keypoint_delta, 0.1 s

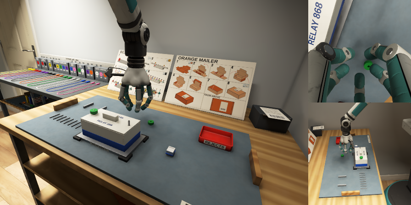R -58 235 524, 0 100 1, 82 -1 57, 35, tips 0 -26 147, 24 -7 146, 15 20 147, -16 21 147, -24 -8 147. Base. Camera 338, 2 38 92, 100 -5 0

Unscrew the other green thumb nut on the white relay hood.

R457476485495499519503500478t500500500i501500500m500500500r500500500l500500500 B500500500
